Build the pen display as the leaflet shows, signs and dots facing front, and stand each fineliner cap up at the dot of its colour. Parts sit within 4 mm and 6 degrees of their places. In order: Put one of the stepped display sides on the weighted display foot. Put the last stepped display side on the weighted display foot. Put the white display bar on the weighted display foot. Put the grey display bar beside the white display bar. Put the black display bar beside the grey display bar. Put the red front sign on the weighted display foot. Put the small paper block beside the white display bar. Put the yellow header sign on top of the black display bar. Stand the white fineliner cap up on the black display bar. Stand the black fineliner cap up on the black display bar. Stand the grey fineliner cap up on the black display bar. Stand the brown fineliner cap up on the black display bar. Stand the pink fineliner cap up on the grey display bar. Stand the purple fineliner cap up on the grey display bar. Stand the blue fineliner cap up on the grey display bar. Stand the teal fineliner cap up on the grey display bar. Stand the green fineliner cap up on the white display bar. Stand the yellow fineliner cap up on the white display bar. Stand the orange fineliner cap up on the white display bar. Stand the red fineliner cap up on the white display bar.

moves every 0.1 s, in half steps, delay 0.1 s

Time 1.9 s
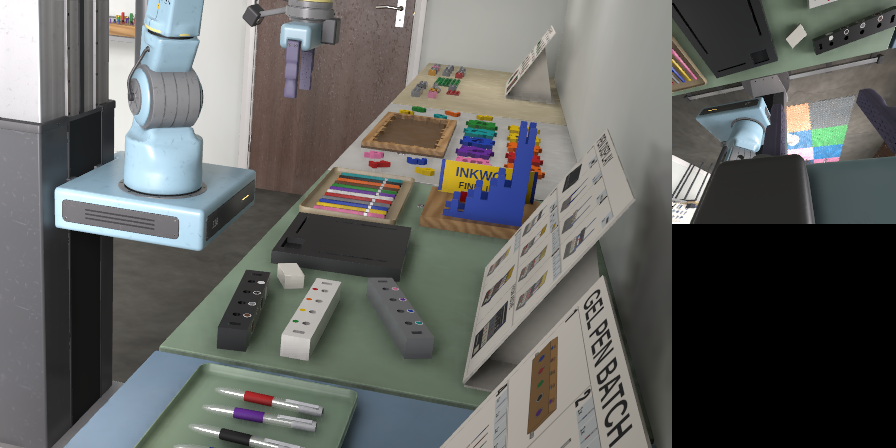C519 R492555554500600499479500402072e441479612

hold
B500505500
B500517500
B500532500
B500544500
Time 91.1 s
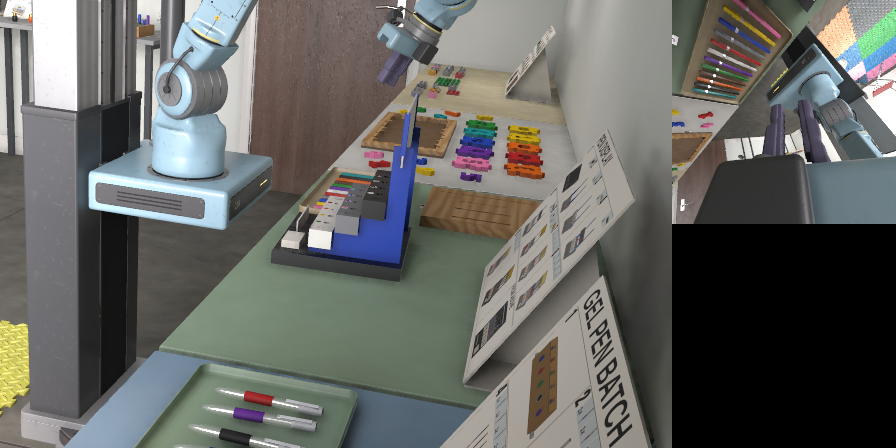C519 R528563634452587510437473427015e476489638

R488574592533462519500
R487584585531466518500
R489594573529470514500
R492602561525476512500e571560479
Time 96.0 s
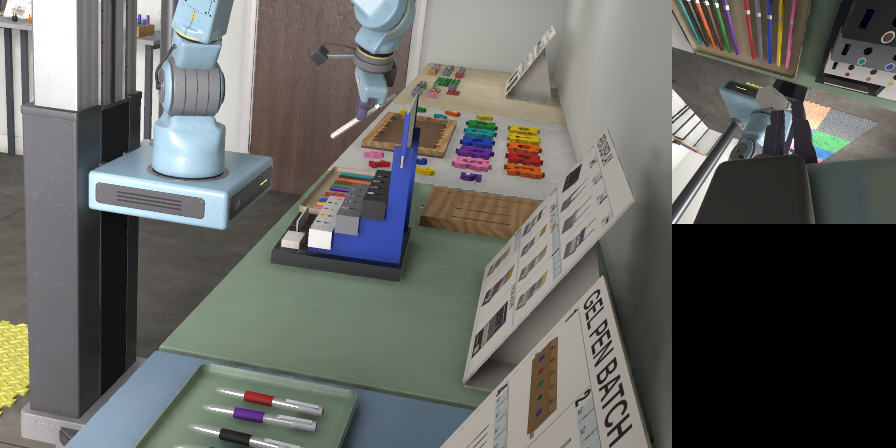C519 R516574614500595532518532407008e449486622

R497498380500484437500e429524436
R501504380496486440500e428540420
R507508381493488441500
R521516390492490445500
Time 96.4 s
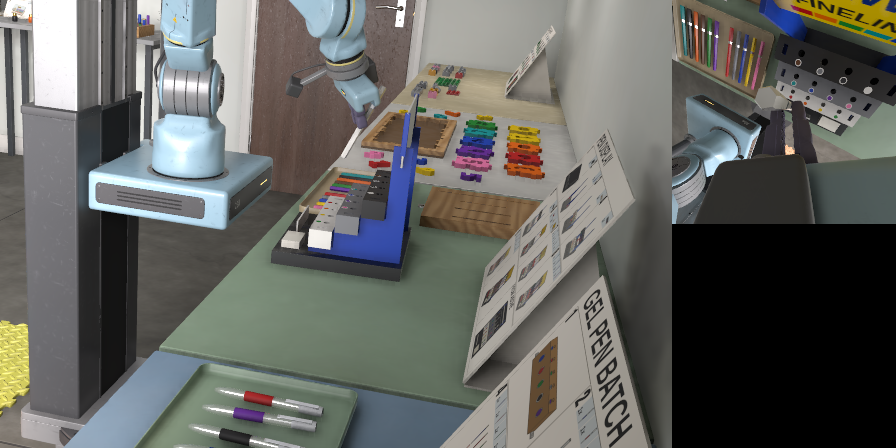C519 R516573591533588534539520410008e438491611

R533520405492494454500
R537520438494496471500
R531516469498498486500
R521508493
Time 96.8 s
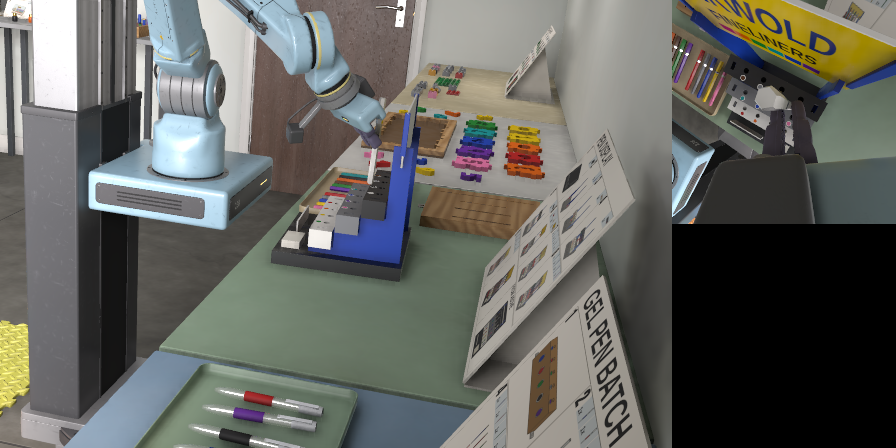C519 R522577570558574532547501412008e429505593

hold
hold
hold
R502502501500500500500
R502506501
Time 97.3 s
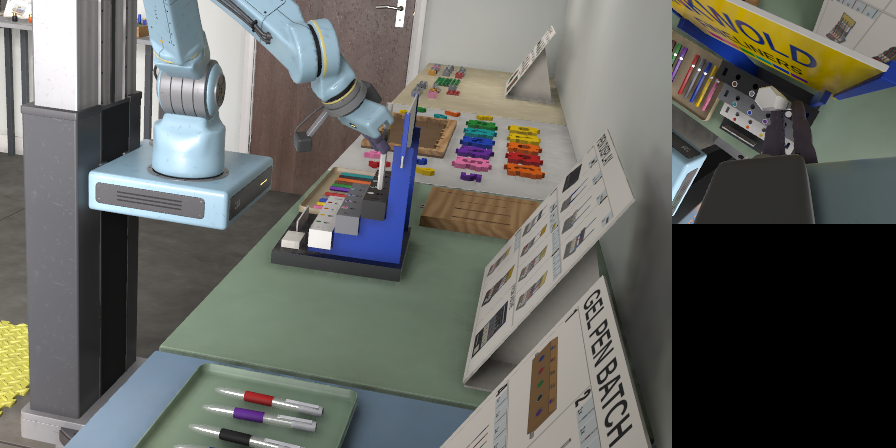C519 R524578569560573532548500412008e430507590

R500510500
R499512502
R499510502
R500510500
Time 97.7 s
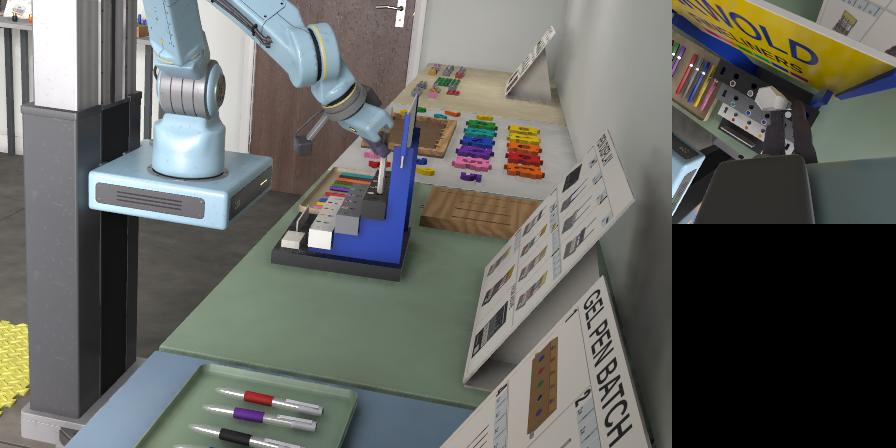C519 R524580570560573532548500412008e430508590

R501510498
R500512500
R500510500
R500510500
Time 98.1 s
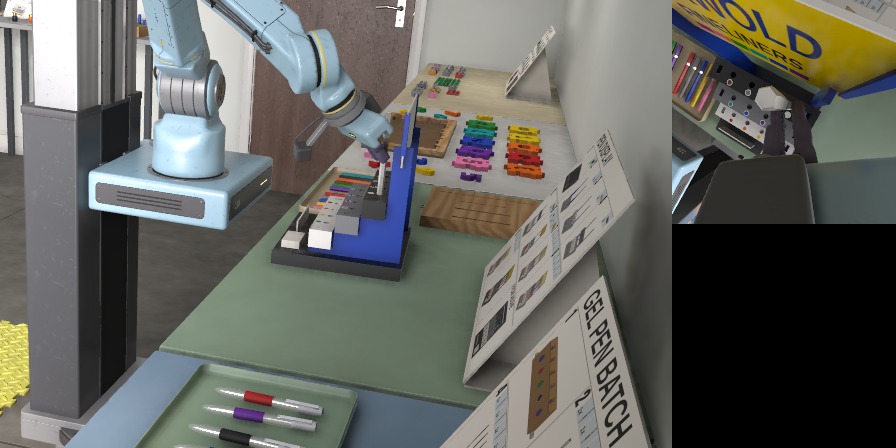C519 R524582569560573532548500412008e430509589

R500510500
R500510500
R500510500
R500512500
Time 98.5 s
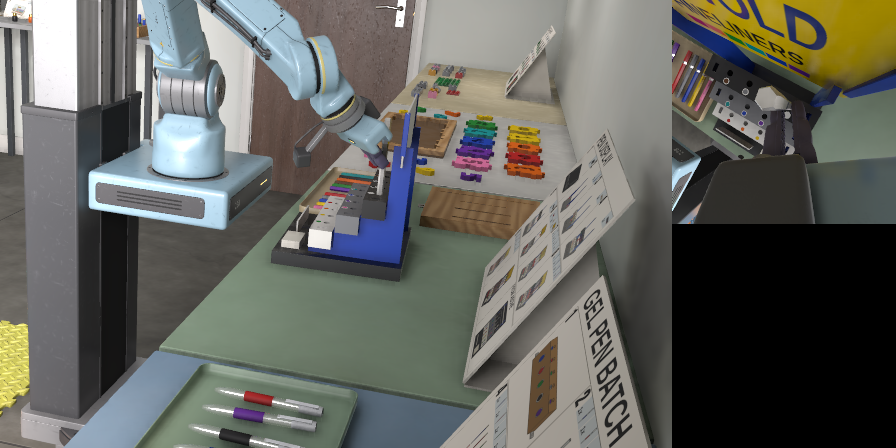C519 R524584569560573532548500412008e430510588

R500512500
R500508500
R500504500500500500511
R500502500
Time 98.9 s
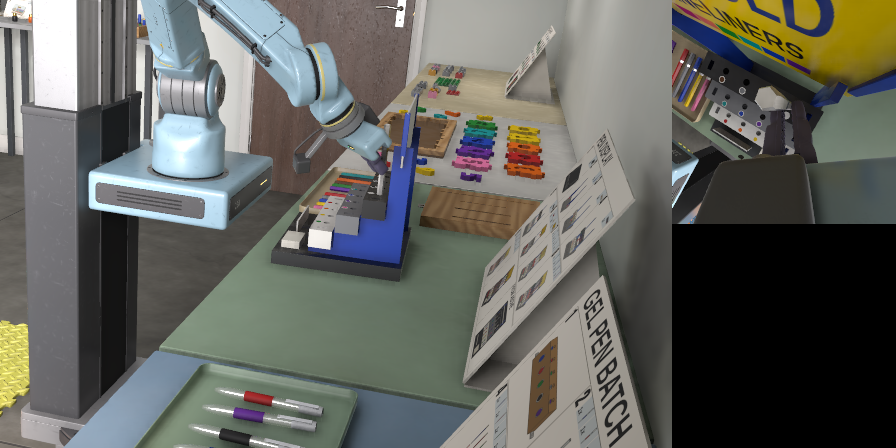C519 R524586569560573532548500412009e430511587

hold
hold
hold
R499500502
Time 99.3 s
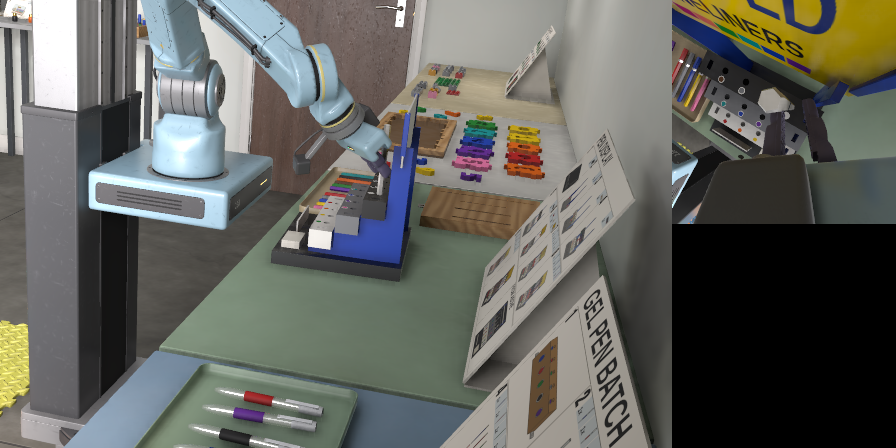C519 R524587569560573532548500412020e430511587

R497498505
hold
hold
R500500500
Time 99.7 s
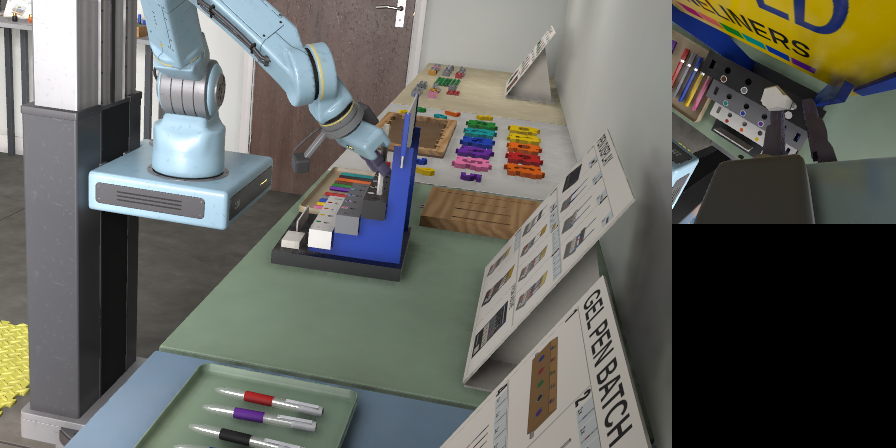C519 R524586570560573532548500412020e430511587

hold
hold
R493492496
R485480490
R479474488
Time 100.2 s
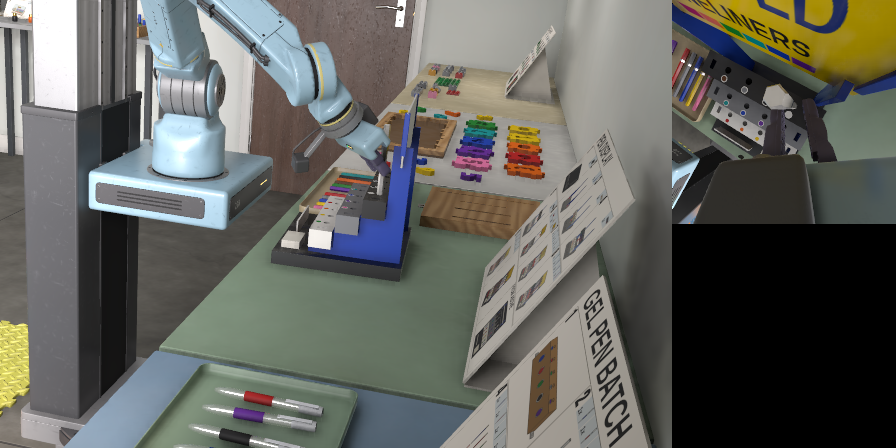C519 R523585570560573532548500412020e428510588

R478474489
R486482493
R495494497
hold
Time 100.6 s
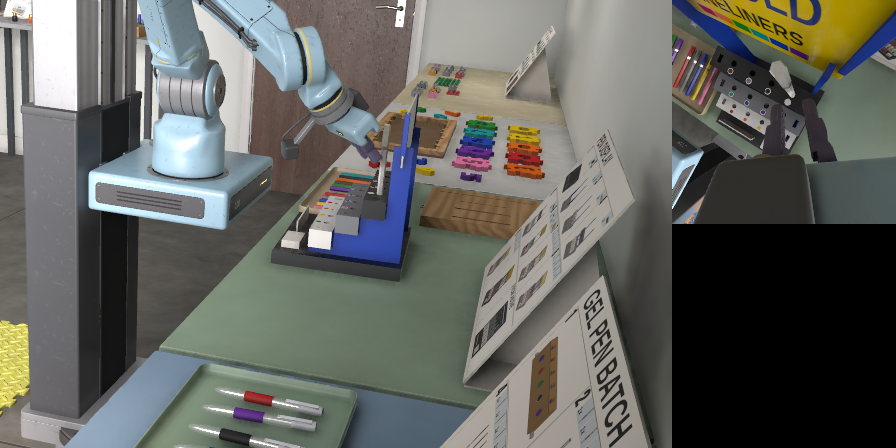C519 R519581568560573532548500412020e426508590

hold
hold
R500498500
Re500502504
Re501506507
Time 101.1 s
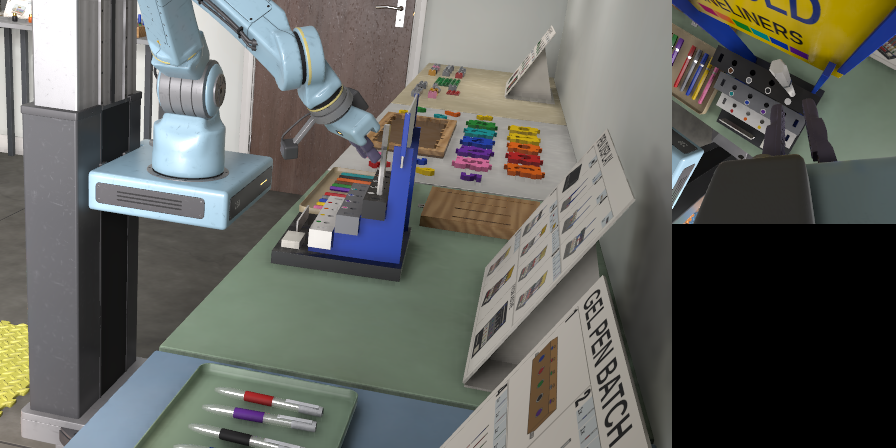C519 R519581568560573532548500412020e426508590

Re500510509
Re499512511
Re500514513
Re500518513
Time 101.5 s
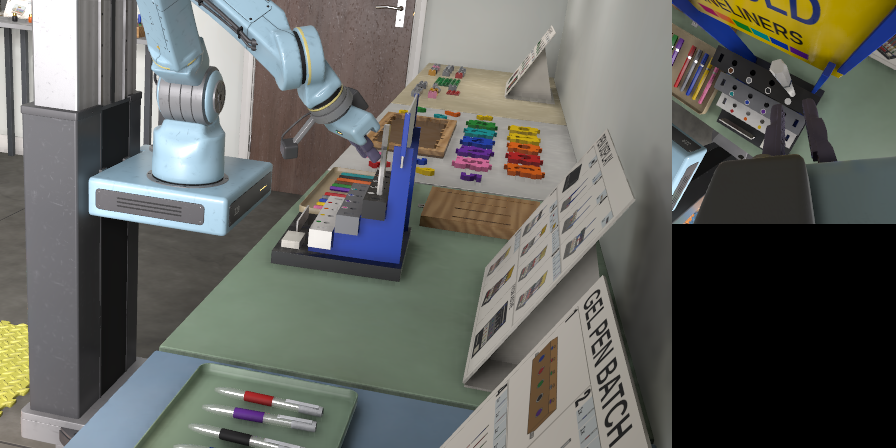C519 R519580568560573532548500412020e426510592

R500498500e499520515
Re501522516
Re501524516
Re501526516
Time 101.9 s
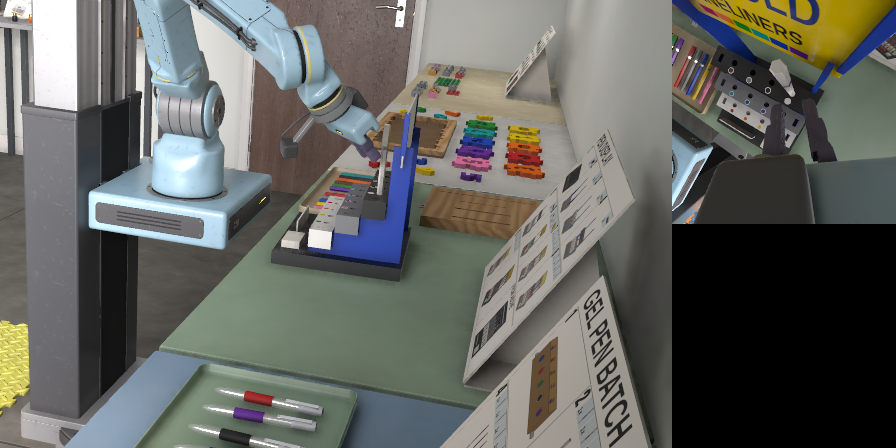C519 R519580568560573532548500412020e426516596

R501500498e501528516
Re501528516
Re502528514
Re502528514
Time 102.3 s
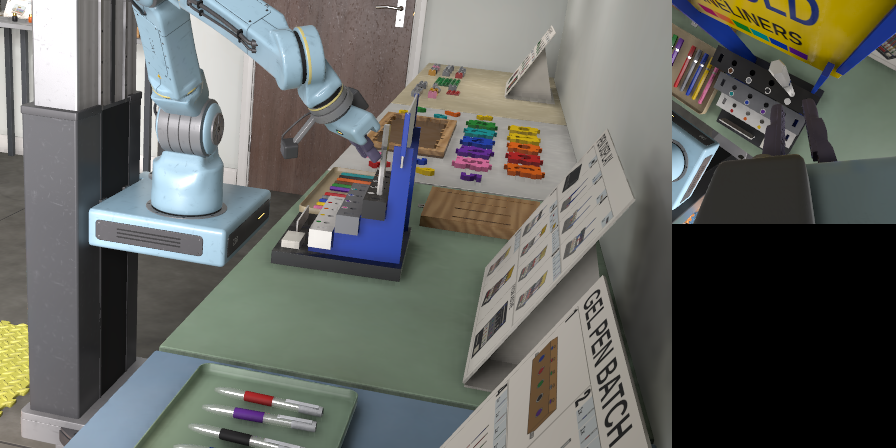C519 R519580567560573532548500412020e426520598

Re502530514
Re501528512
R500500500e502524510
Re503520508
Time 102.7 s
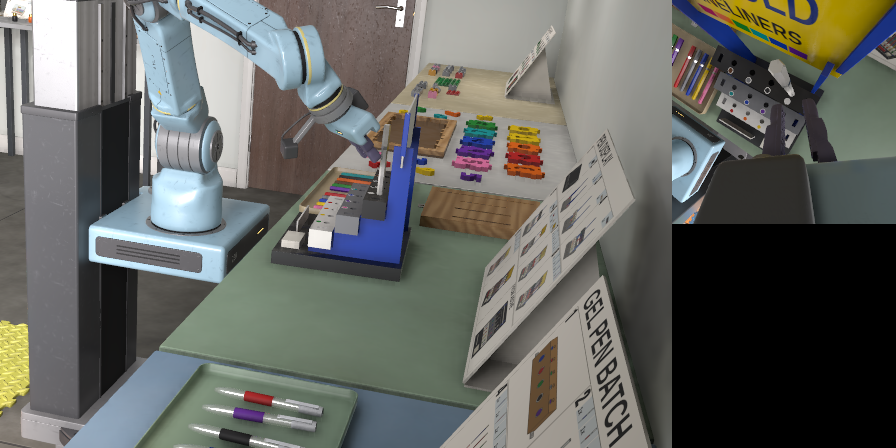C519 R519580568560573532548500412020e427528602

R500502500e502518505
Re500514504
R500502500
hold
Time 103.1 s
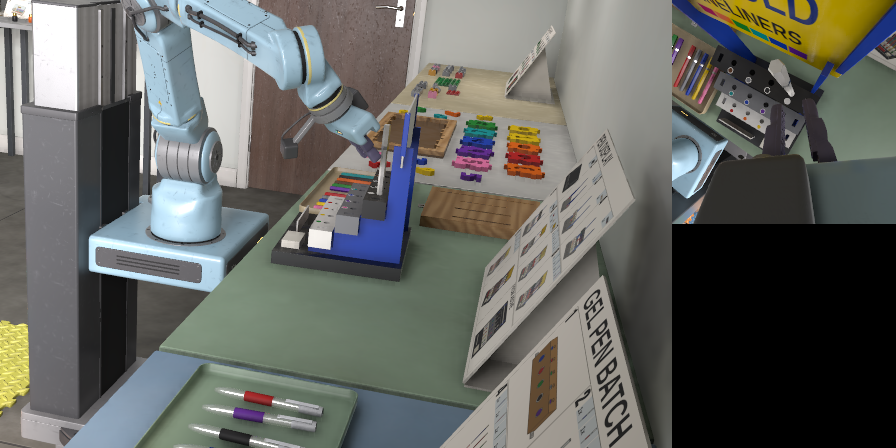C519 R519580568560573532548500412020e427531603

hold
hold
R493480496
R486454497501500503495
